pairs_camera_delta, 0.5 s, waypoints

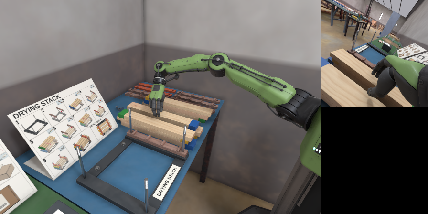R -6 24 972, 5 93 36, -35 36 -87, 39, tips 15 20 125, 24 74 126, 6 74 126, -10 40 66. Base. Camera 609, 3 -87 -50

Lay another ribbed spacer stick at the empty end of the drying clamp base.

position x=+35 y=-41 z=+73 rotation rx=+4.3 ry=-7.6 rz=-0.7 grip=-1 thumb thumb_x=+0 thumb_y=+0 thumb_z=+0 index index_x=+0 index_y=+1 index_z=+0 middle middle_x=+0 middle_y=+0 middle_z=+0 ring ring_x=+0 ring_y=+1 ring_z=-1 | base forward=+0 left=+0 turn_left=-0.1
